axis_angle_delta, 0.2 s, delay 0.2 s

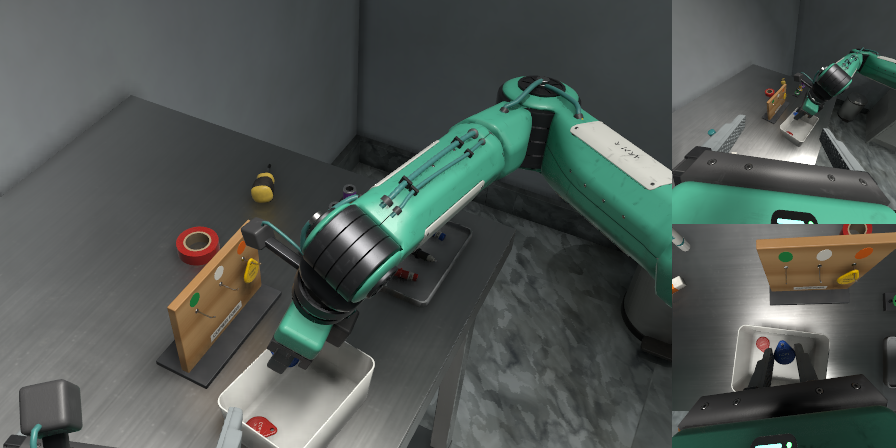R 538 -239 110, 38 -5 -92, -7 -100 3, 31. L 544 9 345, 22 -86 -45, -97 -20 -11, 110. Camera 330 257 823, 21 -69 -69, -96 -29 0

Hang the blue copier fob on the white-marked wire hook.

right position: 2.8 -3.3 0.2; rotation: -0.08 -0.97 -0.24 16.3; gripper: 2.2
left position: 0.0 0.0 0.0
